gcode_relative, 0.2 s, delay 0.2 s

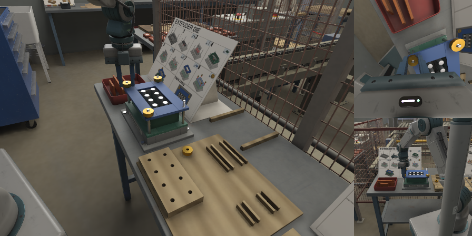R 533 131 118, 0 0 -100, 78 -62 0, 27. Base. Camera 143 -404 427, 64 51 -57, 64 -76 3

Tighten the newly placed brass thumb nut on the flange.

G91 G1 X0.0 Y0.0 Z0.0 A0.0 B0.0 C24.5 S42.0
